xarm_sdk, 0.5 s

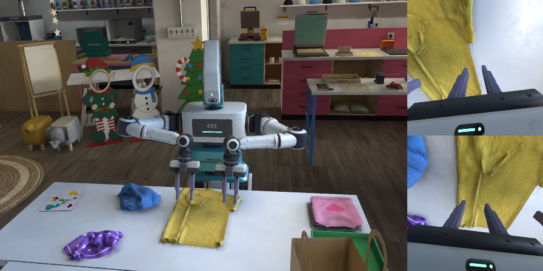R 455 -90 859, 29 -1 -96, 1 100 0, 53. L 461 118 859, 16 -2 -99, 11 99 -1, 38. Base. Camera 1919 276 1725, -92 -17 -35, -16 99 -4
right.set_servo_cartesian([455.0, -89.8, 859.0, -179.9, 16.9, 179.5])
right.set_gripper_position(351)
left.set_servo_cartesian([460.6, 117.9, 858.5, -179.7, 9.2, 173.9])
left.set_gripper_position(252)
base.move(0.0, 0.0, 0.0)

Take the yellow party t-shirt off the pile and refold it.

right.set_servo_cartesian([534.6, -20.7, 853.7, -179.7, 24.6, 179.9])
right.set_gripper_position(311)
left.set_servo_cartesian([393.9, 134.9, 848.4, -178.6, 3.2, 172.9])
left.set_gripper_position(272)
base.move(0.1, 0.0, 0.0)
